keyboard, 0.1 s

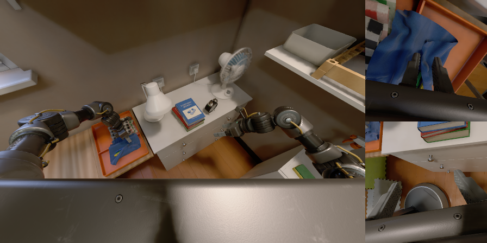R 209 595 314, -60 76 23, 65 30 69, 90. L -372 779 339, 17 97 -19, 65 -25 -72, 22. Base. Head 0 58. Camera 844, 0 85 53, 100 0 0

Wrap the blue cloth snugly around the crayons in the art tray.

L> a4 r5 s7 i1 q1 j2 z5
